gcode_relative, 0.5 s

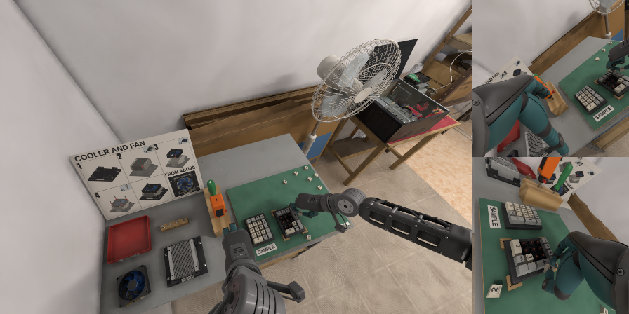R 433 -333 48, 0 -1 -100, 66 75 -1, 4, tips 18 33 106, 19 59 108, 7 45 63, -10 43 56. L 314 -53 248, 0 0 -100, -100 0 0, 96, tips 15 12 123, 21 -106 124, 4 -106 125, -13 -107 122. Base. Camera 231 -17 799, 57 -14 -81, -23 -97 0

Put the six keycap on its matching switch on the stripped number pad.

T1 G91 G1 X-6.7 Y24.7 Z0.3 A0.0 B-0.3 C-27.5 S0.3
